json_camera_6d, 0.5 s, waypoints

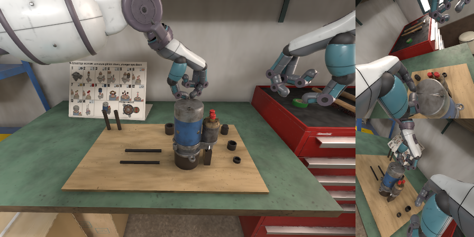R 249 -41 334, 0 85 52, -52 -45 73, 12, tips 24 36 134, 26 81 136, 9 54 93. L 32 -63 481, 0 85 52, -88 24 -40, 0, tips 23 -46 134, 27 -69 136, 9 -54 85. Base. Camera 436, 0 -86 -52
{"right": {"position": [0.249, -0.041, 0.334], "rotation": [-0.857, 0.268, -0.440, -0.516, -0.446, 0.731], "gripper": 0.012, "thumb": [0.024, 0.036, 0.134], "index": [0.026, 0.081, 0.136], "middle": [0.009, 0.054, 0.093]}, "left": {"position": [0.032, -0.063, 0.481], "rotation": [0.467, 0.460, -0.755, -0.884, 0.244, -0.398], "gripper": 0.000, "thumb": [0.023, -0.046, 0.134], "index": [0.027, -0.069, 0.136], "middle": [0.009, -0.054, 0.085]}, "base": [0.000, 0.000, 0.000]}

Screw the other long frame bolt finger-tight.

{"right": {"position": [0.248, -0.041, 0.334], "rotation": [-0.857, 0.268, -0.441, -0.516, -0.446, 0.732], "gripper": 0.012, "thumb": [0.024, 0.035, 0.133], "index": [0.026, 0.081, 0.136], "middle": [0.009, 0.054, 0.093]}, "left": {"position": [0.032, -0.062, 0.481], "rotation": [0.619, 0.407, -0.672, -0.785, 0.322, -0.528], "gripper": 0.000, "thumb": [0.023, -0.045, 0.134], "index": [0.027, -0.070, 0.136], "middle": [0.009, -0.054, 0.086]}, "base": [0.000, 0.000, 0.000]}
